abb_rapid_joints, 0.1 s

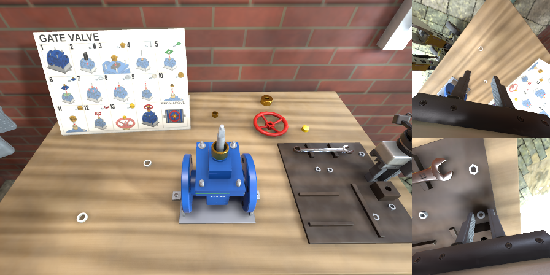R joints 98 76 -126 93 -89 61 16, 387 -454 13, 0 0 -100, 0 -100 0, 27. L joints 145 73 -123 130 -65 97 -7, 301 284 274, 0 0 -100, 87 50 0, 43. Torso joints 354. Base. Head 0 49. Camera 118 0 477, 66 0 -75, 0 -100 0
T_ROB_R: MoveAbsJ [97.7,75.9,-126.1,93.1,-89.4,61.4,16.3], vmax, fine, tool0;
T_ROB_R: g_MoveTo 27.2;
T_ROB_L: MoveAbsJ [145.4,73.1,-122.6,129.6,-65.5,97.0,-6.6], vmax, fine, tool0;
T_ROB_L: g_MoveTo 42.7;
Set_torso [354.3];
Set_base [0.0,0.0,0.0];
Set_head [0.0,48.7];

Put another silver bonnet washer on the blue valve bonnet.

T_ROB_R: MoveAbsJ [97.4,75.7,-126.2,92.9,-89.4,60.9,16.2], vmax, fine, tool0;
T_ROB_L: MoveAbsJ [145.4,73.0,-122.6,129.6,-65.5,97.0,-6.6], vmax, fine, tool0;
